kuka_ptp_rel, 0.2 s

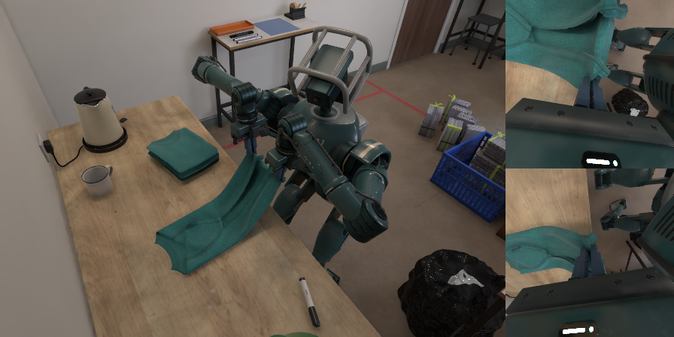R joints 129 36 -88 118 -49 87 -5, 295 -68 1043, -1 17 -99, -100 0 1, 7. L joints 108 33 -65 119 121 -101 5, 296 73 1043, 1 -17 -98, -100 0 -1, 4. Torso joints 262. Base. Camera 832 625 1767, -46 -58 -67, -79 62 0

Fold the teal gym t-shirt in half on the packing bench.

R: PTP_REL {A1 0.91, A2 -0.11, A3 1.01, A4 -1.06, A5 1.35, A6 1.39, A7 0.01}
R: GRIP(4.1)
L: PTP_REL {A1 1.24, A2 -0.63, A3 0.78, A4 -1.35, A5 1.31, A6 -1.00, A7 0.24}
L: GRIP(2.0)
